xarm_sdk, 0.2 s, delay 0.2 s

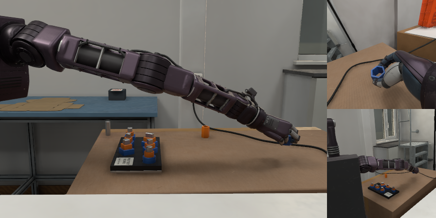R 420 -773 77, 73 -25 -64, -33 -95 -1, 32, tips 13 16 105, 19 60 106, 5 60 105, -8 35 48, -18 34 44. Base. Camera -503 -774 321, 90 39 -19, 40 -92 1
arm.set_servo_cartesian([419.5, -772.5, 77.2, -179.4, -50.3, -19.5])
arm.set_gripper_position(332)
arm.move_thumb(12.6, 16.2, 104.6)
arm.move_index(19.5, 60.3, 105.5)
arm.move_middle(5.0, 60.3, 105.1)
arm.move_ring(-8.0, 34.6, 47.6)
arm.move_little(-17.9, 33.8, 43.7)
base.move(0.0, 0.0, 0.0)

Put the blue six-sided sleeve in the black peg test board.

arm.set_servo_cartesian([455.5, -691.2, 78.6, -179.4, -50.3, -19.5])
arm.set_gripper_position(174)
arm.move_thumb(14.0, 35.5, 100.4)
arm.move_index(18.6, 50.0, 103.5)
arm.move_middle(4.5, 50.9, 102.3)
arm.move_ring(-8.1, 34.2, 48.1)
arm.move_little(-17.5, 33.3, 44.0)
